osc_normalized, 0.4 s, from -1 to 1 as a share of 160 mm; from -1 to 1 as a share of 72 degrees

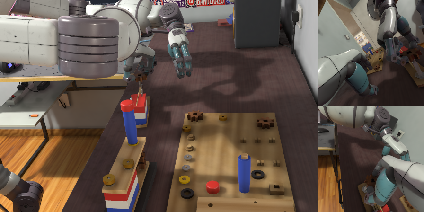R 574 192 97, -14 11 -98, 78 62 -4, 23, tips 25 28 134, 25 87 135, 9 56 79. L 725 208 99, 8 -42 -90, -15 89 -43, 60, tips 21 -18 153, 30 -98 154, 6 -99 154. Base. Camera 666 -1069 634, -2 89 -46, 100 -2 -10

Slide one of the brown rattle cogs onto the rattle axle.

[-0.002, 0.003, -0.134, 0.000, 0.000, 0.000, 0.88, 0.000, 0.000, 0.000, 0.000, 0.000, 0.000, 0.000, 0.000, 0.000, 0.000, 0.000, 0.000, 0.000, 0.000, 0.000, -0.01, 0.000, 0.000, 0.000, 0.000, 0.000, 0.000, 0.000, 0.000, 0.000, 0.000, 0.000, 0.000]
